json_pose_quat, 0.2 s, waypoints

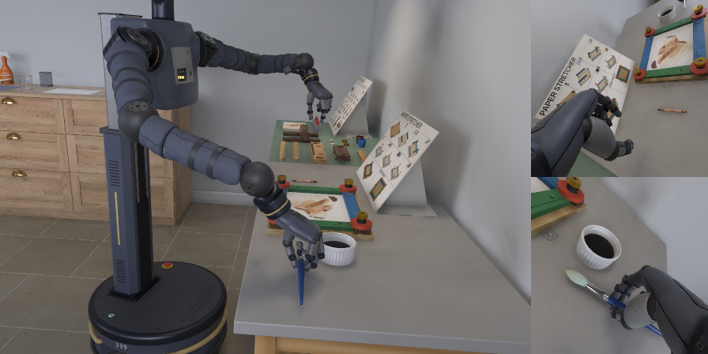R 652 -448 27, 1 -1 -100, 96 27 0, 10, tips 16 36 124, 24 60 125, 6 60 125, -10 41 62, -21 40 56. L 514 301 224, 1 0 -100, -82 57 0, 28, tips 15 -17 125, 15 -77 126, 6 -43 74, -10 -40 66, -21 -40 60. Base. Camera 827 -1289 501, -29 91 -31, 95 32 4
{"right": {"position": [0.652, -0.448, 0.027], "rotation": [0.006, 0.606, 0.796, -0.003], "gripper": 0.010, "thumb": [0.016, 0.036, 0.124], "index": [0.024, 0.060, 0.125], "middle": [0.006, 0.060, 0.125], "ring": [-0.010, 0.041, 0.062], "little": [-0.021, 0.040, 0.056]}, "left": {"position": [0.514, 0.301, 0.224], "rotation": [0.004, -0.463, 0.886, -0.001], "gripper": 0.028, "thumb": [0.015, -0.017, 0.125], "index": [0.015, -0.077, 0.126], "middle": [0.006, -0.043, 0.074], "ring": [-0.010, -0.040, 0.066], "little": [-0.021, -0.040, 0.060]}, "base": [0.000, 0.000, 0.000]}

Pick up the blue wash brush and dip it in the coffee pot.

{"right": {"position": [0.670, -0.436, 0.072], "rotation": [0.078, 0.582, 0.808, -0.042], "gripper": 0.000, "thumb": [0.018, 0.060, 0.114], "index": [0.022, 0.047, 0.120], "middle": [0.006, 0.048, 0.119], "ring": [-0.010, 0.041, 0.059], "little": [-0.021, 0.040, 0.054]}, "left": {"position": [0.514, 0.302, 0.224], "index": [0.016, -0.077, 0.125]}}
